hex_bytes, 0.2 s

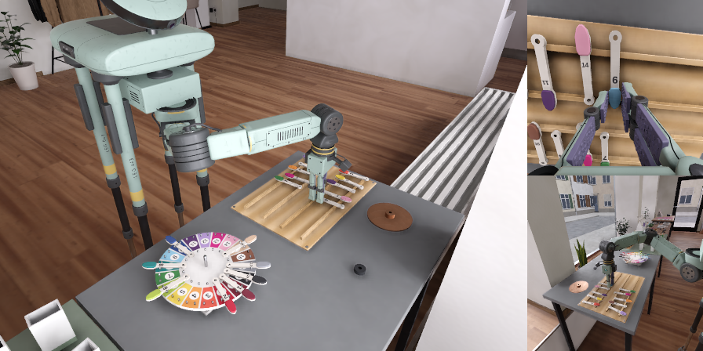R 163 662 897, 0 100 0, -57 0 -82, 19. Base. Camera 690, 0 55 83, 100 1 0

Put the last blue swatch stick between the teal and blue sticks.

800800800800800800E69800800800
